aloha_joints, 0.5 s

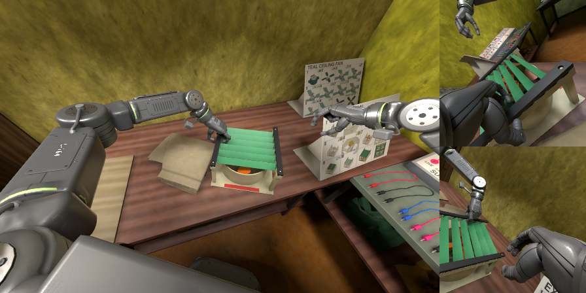R joints 70 63 -61 103 99 -49 -10, 557 -196 1090, 13 31 -94, 68 66 31, 25, tips 13 20 104, 20 58 105, 6 58 105, -9 34 55, -18 33 50. L joints 82 40 -94 78 120 -57 -61, 558 132 940, -1 -2 -100, -6 100 -2, 20, tips 13 -17 91, 14 -62 92, 5 -36 62, -9 -34 54, -18 -32 49. Torso joints 748. Base. Head 14 49. Camera 130 19 1416, 64 16 -75, 25 -97 0
[1.433, 0.705, -1.646, 1.361, 2.086, -0.997, -1.064, 0.25, 0.013, -0.017, 0.091, 0.014, -0.062, 0.092, 0.005, -0.036, 0.062, -0.009, -0.034, 0.054, -0.018, -0.032, 0.049, 1.223, 1.093, -1.066, 1.793, 1.730, -0.852, -0.174, 0.31, 0.013, 0.020, 0.104, 0.020, 0.058, 0.105, 0.006, 0.058, 0.105, -0.009, 0.034, 0.055, -0.018, 0.033, 0.050, 0.748, 0.000, 0.000, 0.000, 0.248, 0.850]

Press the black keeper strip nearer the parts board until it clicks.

[1.513, 0.797, -1.642, 1.488, 2.101, -0.924, -0.903, 0.24, 0.013, -0.017, 0.091, 0.014, -0.062, 0.092, 0.005, -0.036, 0.062, -0.009, -0.034, 0.056, -0.018, -0.032, 0.049, 1.231, 1.092, -1.064, 1.793, 1.731, -0.860, -0.169, 0.32, 0.013, 0.020, 0.104, 0.020, 0.059, 0.105, 0.006, 0.058, 0.105, -0.009, 0.034, 0.055, -0.018, 0.033, 0.049, 0.744, 0.000, 0.000, 0.000, 0.246, 0.849]
